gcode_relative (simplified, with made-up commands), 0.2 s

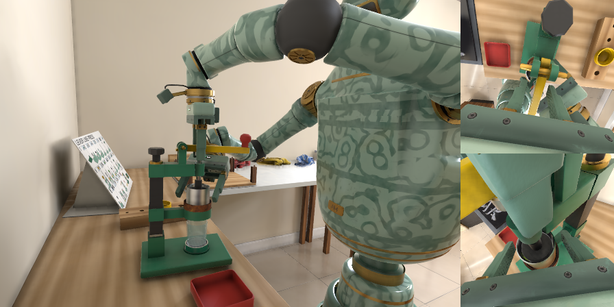R 494 -74 946, 38 72 -57, 89 -46 1, 84. L 490 -79 1045, 0 1 -100, 7 -100 -1, 36. Base. Camera 561 528 1141, -23 -96 -15, -97 23 3

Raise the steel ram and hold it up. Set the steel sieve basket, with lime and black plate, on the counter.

T2 G91 G1 X-0.2 Y-0.2 Z0.6
